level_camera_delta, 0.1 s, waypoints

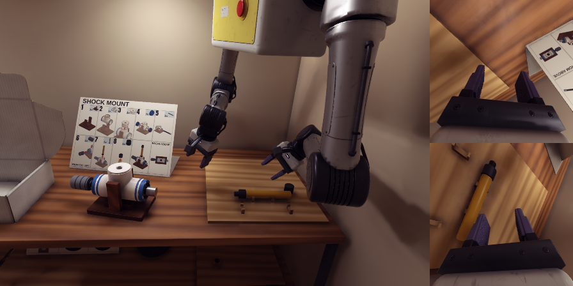R 220 421 776, -60 77 22, -54 -59 61, 50. L -39 409 815, -26 94 21, -74 -33 58, 60. Base. Camera 539, 2 39 92, 100 -6 0

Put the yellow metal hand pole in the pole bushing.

R497508479449540505500 L500500500 B500500500
